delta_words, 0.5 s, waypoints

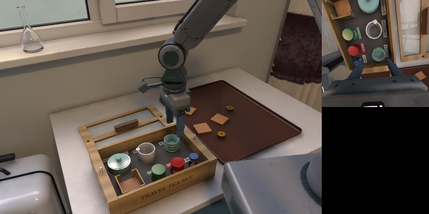R 35 466 608, 3 100 -6, -36 7 93, 68. Base. Camera 594, -1 55 84, 100 1 0

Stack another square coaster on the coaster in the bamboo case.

R right 104 down 27 away 128 tipaway 4 cw 5 tipleft 2 B500500500
